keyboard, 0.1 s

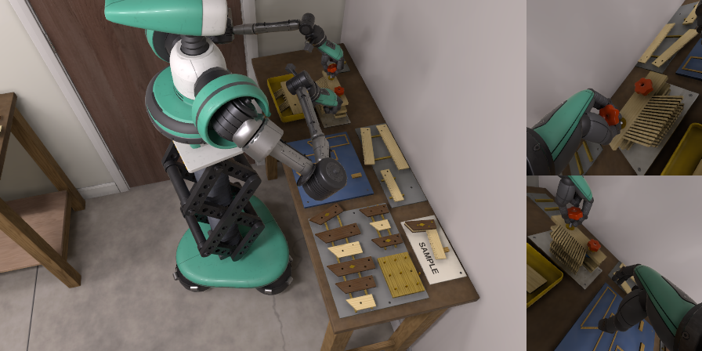R 165 1039 1020, 1 100 2, 92 -2 40, 80, tips 15 -1 124, 24 94 125, 7 95 126, -10 40 66, -22 39 59. L 220 1062 1256, 0 100 -1, -98 0 19, 1, tips 15 -39 122, 23 -57 125, 6 -54 123, -10 -43 56, -22 -42 51. Base. Camera 2033, -3 81 59, 100 4 0

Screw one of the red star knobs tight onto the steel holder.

L> a1 s11 thumb 0 1 -1 index -1 -1 -1 middle 0 -1 0
